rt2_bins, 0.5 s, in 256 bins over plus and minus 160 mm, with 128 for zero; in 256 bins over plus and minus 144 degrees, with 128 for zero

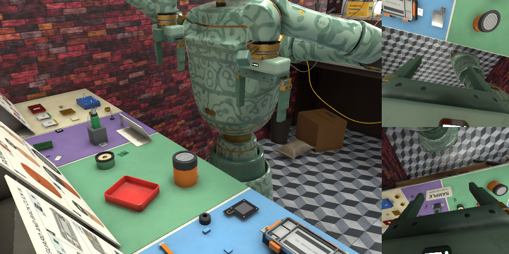R 348 21 246, 0 0 -100, 0 100 0, 110. L 372 415 211, 0 0 -100, 0 -100 0, 110. Base. Camera 902 843 478, -55 -72 -42, -78 62 -3

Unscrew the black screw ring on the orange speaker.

0 130 133 124 130 128 133 46 132 123 128 128 128 122 60 128 128 128
